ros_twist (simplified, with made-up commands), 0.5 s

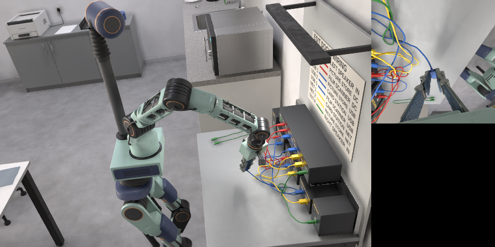R 465 -85 130, -18 32 -93, -87 -50 0, 17. Base. Camera 313 -1231 1160, -6 83 -55, 99 -2 -13

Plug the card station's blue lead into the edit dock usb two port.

twist: {linear: {x: 0.067, y: 0.046, z: 0.064}, angular: {x: 0.00, y: 0.01, z: -1.24}}
gripper: {position: 0.000}
cmd_vel: {linear: {x: 0.000, y: 0.000}, angular: {z: 0.000}}
